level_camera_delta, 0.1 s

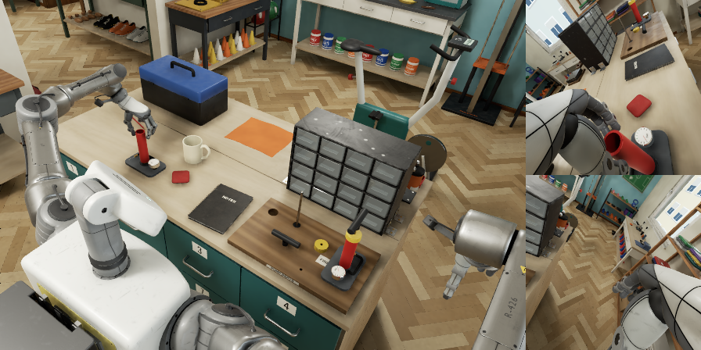R 455 663 496, -1 100 0, 81 1 59, 104, tips 9 -10 133, 25 112 135, 7 113 135, -11 113 131. L -419 871 1267, 0 100 0, -100 0 8, 41, tips 14 -22 134, 26 -80 136, 6 -78 135, -11 -45 65. Base. Camera 1026, 4 64 77, 100 -6 0

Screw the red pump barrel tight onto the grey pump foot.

R499499499500500500500 L499499500500460500501t500501500i500499500m500498500r500501506 B500500500
